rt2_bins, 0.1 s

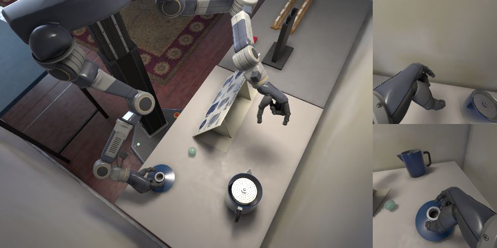R 413 -205 49, 2 69 -73, 100 -3 0, 37, tips 15 11 125, 15 82 125, 6 44 74, -10 40 66, -21 39 60. L 604 225 282, 43 -47 -77, -74 -67 0, 47, tips 15 -4 125, 15 -89 126, 6 -43 74, -10 -41 66, -21 -39 59. Base. Camera 761 -195 1028, -42 22 -88, 63 77 -11

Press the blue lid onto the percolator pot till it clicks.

0 128 128 125 129 128 130 156 128 128 128 128 128 128 128 128 128 128 128 128 128 128 128 128 128 128 128 128 128 131 128 128 128 128 128 128 128 128 128 128 128 128 128 128 128 128 128 128
